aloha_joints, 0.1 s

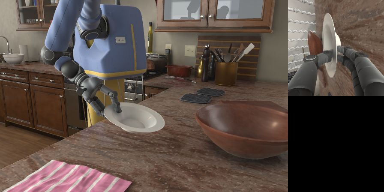R joints 124 19 140 122 73 -20 -71, 710 -467 121, 73 35 -58, -53 -25 -81, 0, tips 0 -12 177, 15 10 178, -15 10 177. Torso joints 767. Camera 1486 -970 425, -74 62 -25, 64 77 1
[2.169, 0.338, 2.444, 2.124, 1.274, -0.352, -1.232, 0.00, 0.000, -0.012, 0.177, 0.015, 0.010, 0.178, -0.015, 0.010, 0.177, 0.767]

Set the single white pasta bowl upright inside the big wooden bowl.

[2.172, 0.351, 2.444, 2.123, 1.288, -0.350, -1.244, 0.00, 0.000, 0.016, 0.160, 0.015, -0.011, 0.168, -0.015, -0.011, 0.167, 0.767]
